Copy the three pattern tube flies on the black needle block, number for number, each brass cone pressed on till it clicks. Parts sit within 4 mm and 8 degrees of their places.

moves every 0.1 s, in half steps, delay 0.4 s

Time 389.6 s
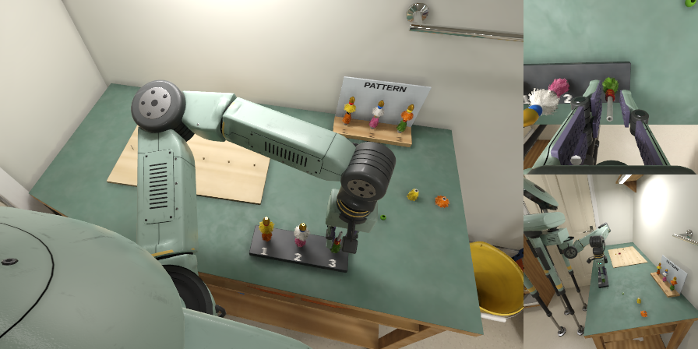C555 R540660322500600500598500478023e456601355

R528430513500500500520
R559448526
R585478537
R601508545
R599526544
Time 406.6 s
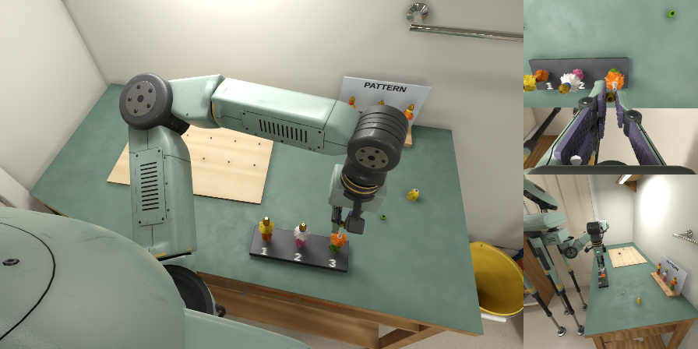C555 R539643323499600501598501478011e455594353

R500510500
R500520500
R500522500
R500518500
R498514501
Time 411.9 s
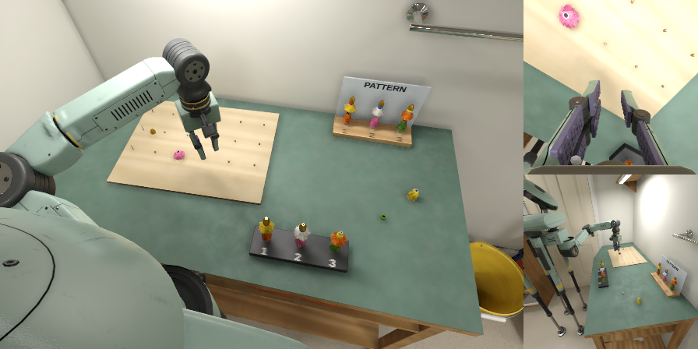C555 R461654382500600500590500544027e396608322

R417520568502478501500
R419522567502480501500
R420526565502480501500
R423532562502480501500
R431538558502478501500
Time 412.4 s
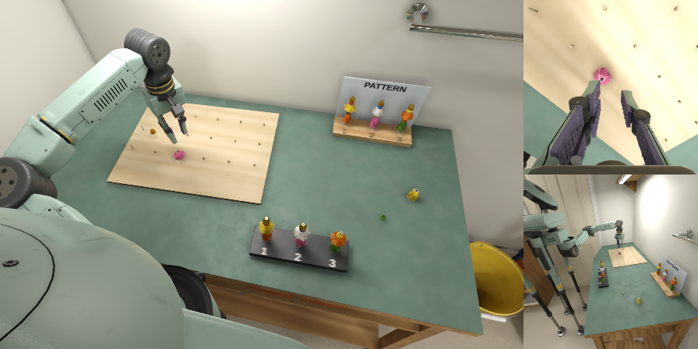C555 R438658400501600499579500561027e396612322

R451538542501482502500
R474534526501488502500
R491520513502494501500
R502506506
R502500501
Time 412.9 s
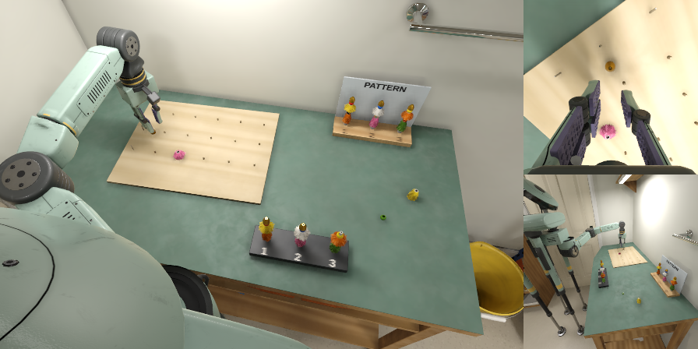C555 R416666417501600500566500575027e400616329

hold
R502502499
R502516499
R500530500
R501530502
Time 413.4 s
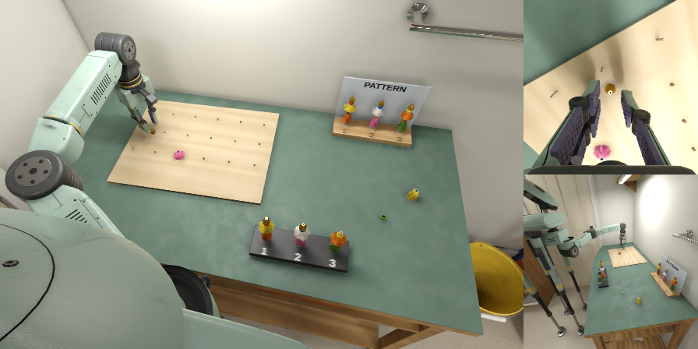C555 R413671420500600500561500579026e401619331

R501520502
R500510500
R500504500
R500502500
R500502500500500500474
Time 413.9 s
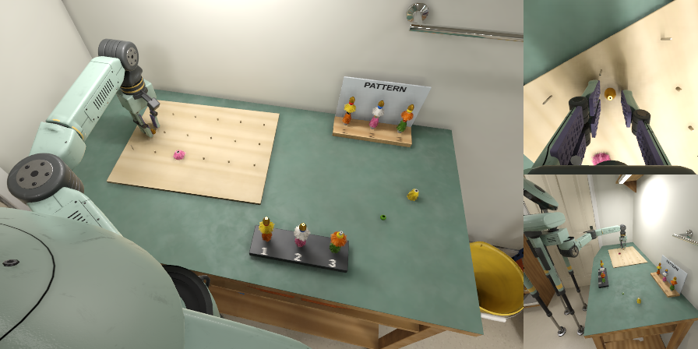C555 R413676420500600500561500579027e400621331

hold
hold
hold
hold
hold
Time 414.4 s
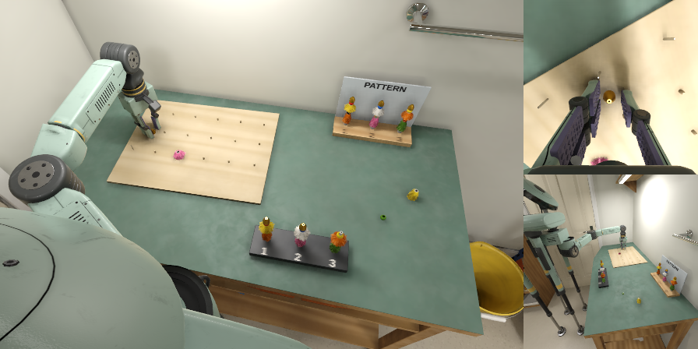C555 R413677420500600500561500579025e400622331

hold
hold
R500488500
R503472497
R514448490500504500500
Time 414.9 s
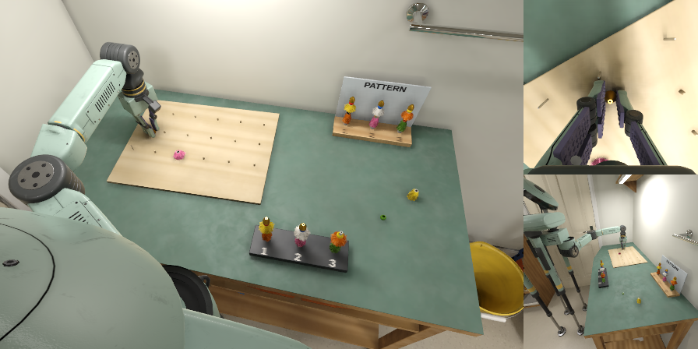C555 R413677420500600500561500579013e400622331

R527430478500510500500
R550430462500516500500
R566442447498520501500
R579454439498520499500
R584464434498522499500
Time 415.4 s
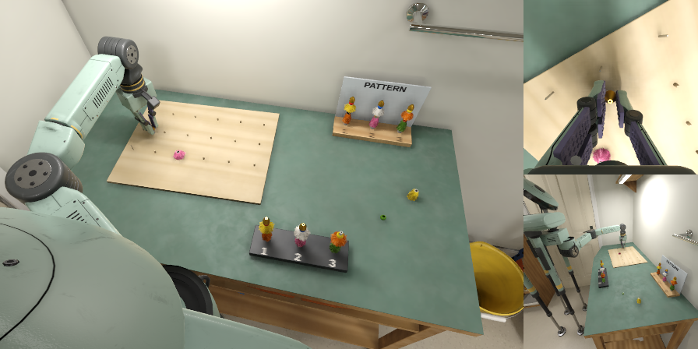C555 R414671419500600500562500578013e400619330

R588472433498522499500
R586478433498520499500
R588482433498522499500
R587484431498522499500
R591484430499522498500
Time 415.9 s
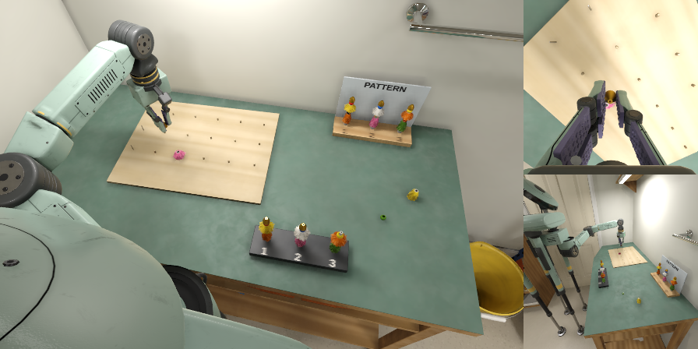C555 R432656405499600501575500566013e397611323

R591484430499522498500
R591484430498522499500
R588484433498522499500
R589484432498522499500
R589484432498522499500
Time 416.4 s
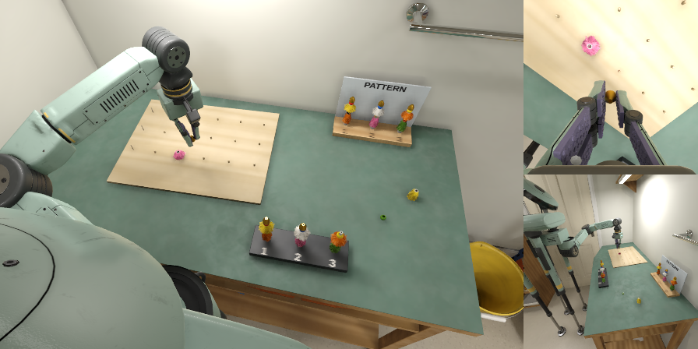C555 R455651387499600501586500550013e396607321

R591484432498522499500
R589484432499522498500
R589482432499522498500e546472533
R591484430498522499500e553468535
R589484432498522499500
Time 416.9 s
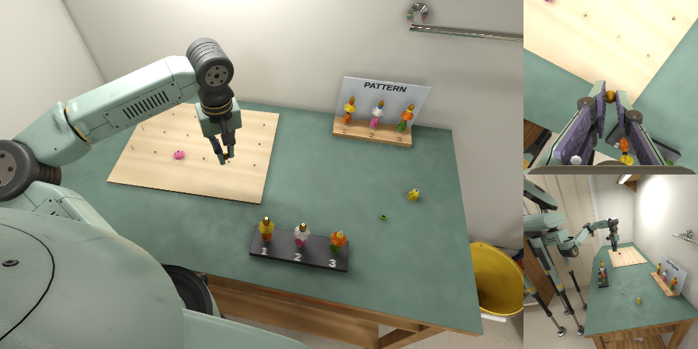C555 R479647369500600501595500532013e402603326

R589484432499522498500
R591484432499522498500e578490550
R589486430499522498500e587502555
R591488430500522500500e596494549
R588492433500520500500e601498543
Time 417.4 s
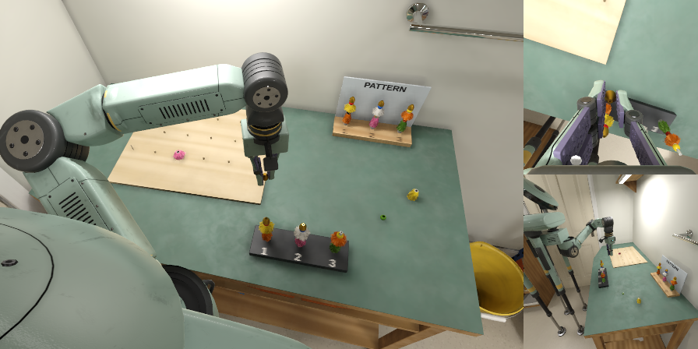C555 R503642351500600500599500512013e415595335

R588498433499522498500e607510544
R581508439498520499500e598508532
R558518455498516499500
R534524474499512498500
R514516490499508498500
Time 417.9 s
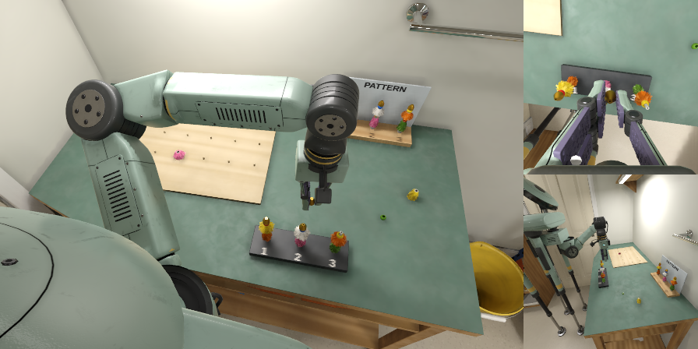C555 R527639332499600501600501492013e439592348

hold
hold
hold
hold
R500512500
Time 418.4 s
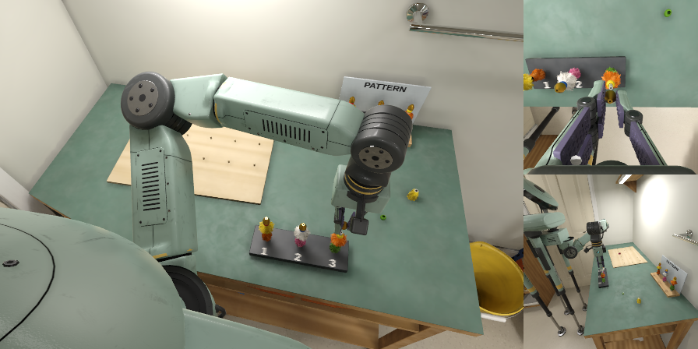C555 R540643322500600500598500478013e456594353

R500522500
R502526499
R502522499
R500516500
R498510501
R500508500
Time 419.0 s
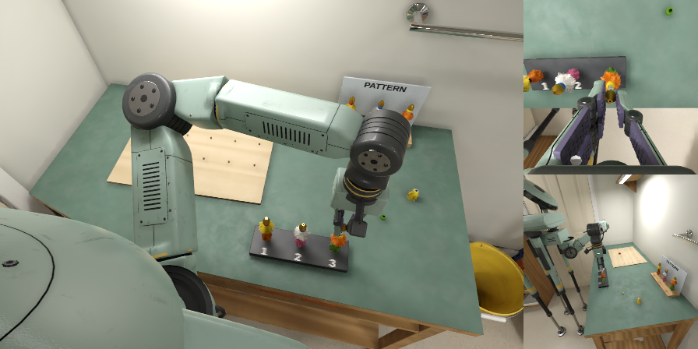C555 R540645322500600500597500478013e456595353

R500510500
hold
R500502500
hold
hold
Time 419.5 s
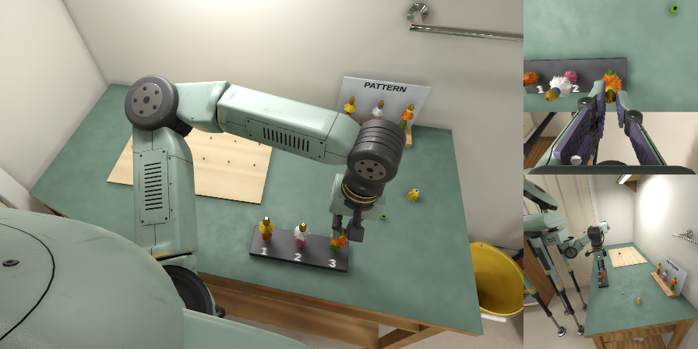C555 R540649322500600500598500478013e456597354

R500506500
R500512500
R500514500
R500514500
hold
R500512500500500500500
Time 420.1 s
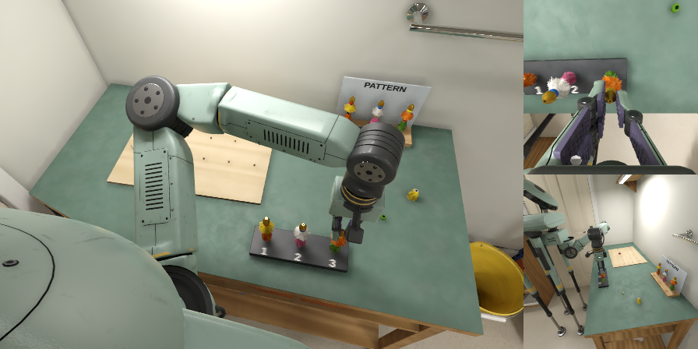C555 R540651322500600500598500478013e456597354

R500504500
R500496500
R500492500
R500492500
hold
R500498500
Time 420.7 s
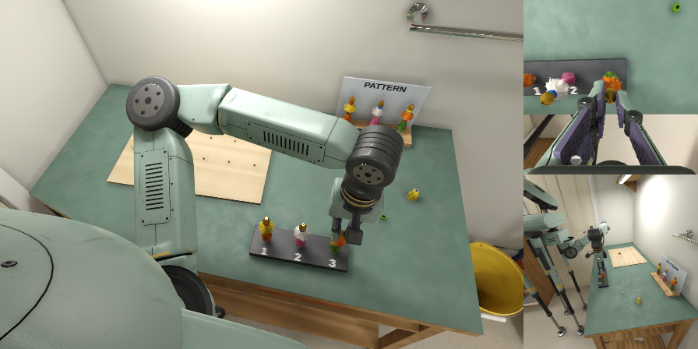C555 R540652322500600500598500478013e456597354

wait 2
R500504500
R500508500
R500508500
R500504500
R500502500
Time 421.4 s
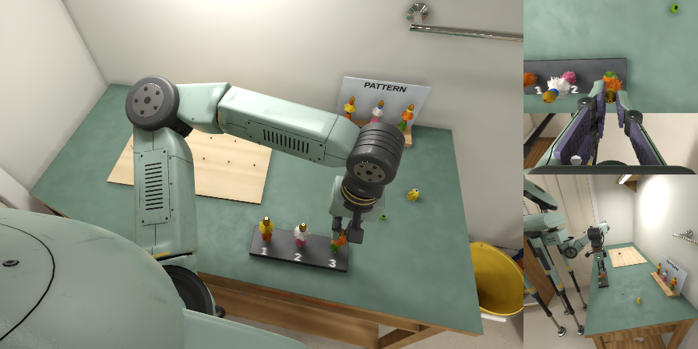C555 R540650322500600500598500478013e456597354

hold
hold
R500502500500500500515
R500502500500500500514
hold
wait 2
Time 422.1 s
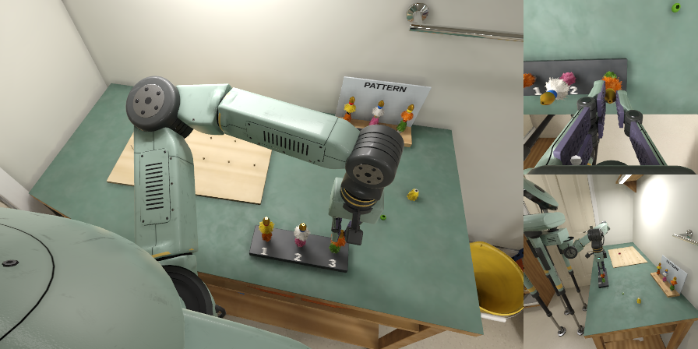C555 R540652322500600500598500478013e456598354

hold
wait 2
R500480500
R499460498
R496448486
R493446473500500500540
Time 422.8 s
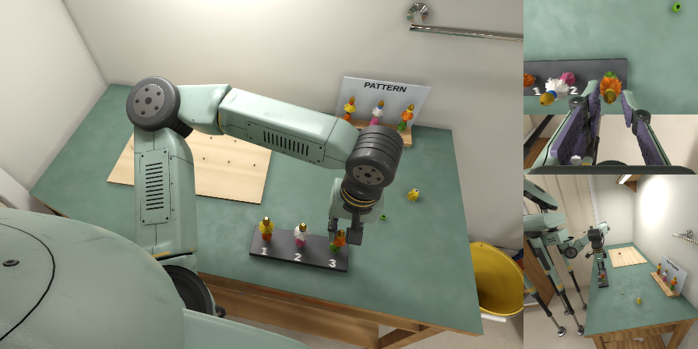C555 R540652322500600500598500478027e456598354

R491442459500500500540e518490497
R488440449500500500540e525496501
R488444447500500500540
R489454451501500502540
R492466461499500502540
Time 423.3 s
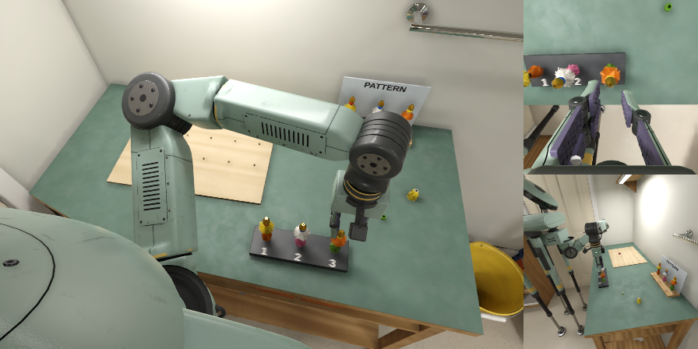C555 R539642319501600500598499478027e456593352

R495480474498500501540
R497490488498500501540
R499496496500500500540
R500500500500500500536
hold
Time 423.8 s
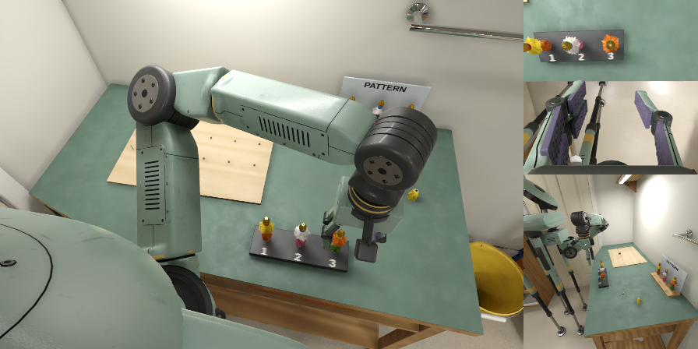C555 R537628306500600501598500478066e461588350

hold
hold
hold
hold
hold
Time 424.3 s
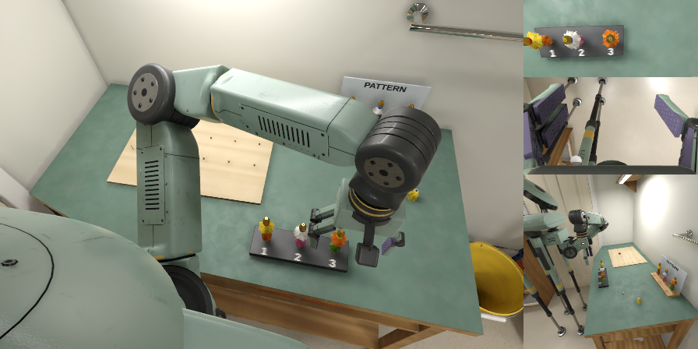C555 R536627305500600500598500478110e461588350

hold
hold
hold
hold
hold
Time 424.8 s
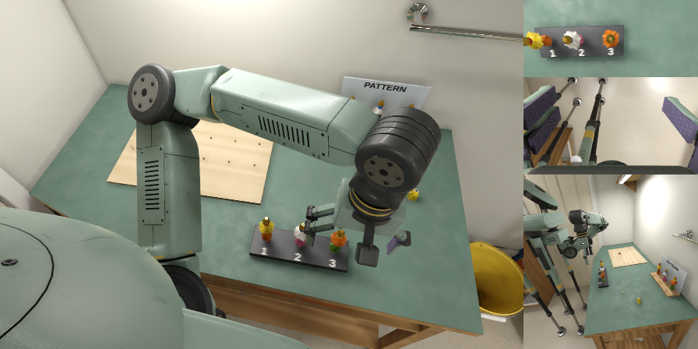C555 R536627305500600500598500478120e461588350

hold
hold
hold
hold
hold
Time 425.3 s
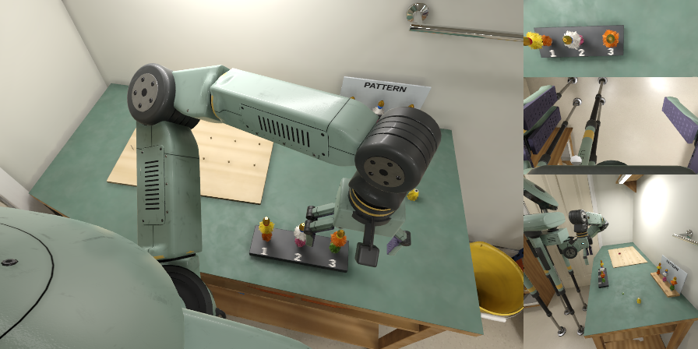C555 R536627305500600500598500478120e461588350

done
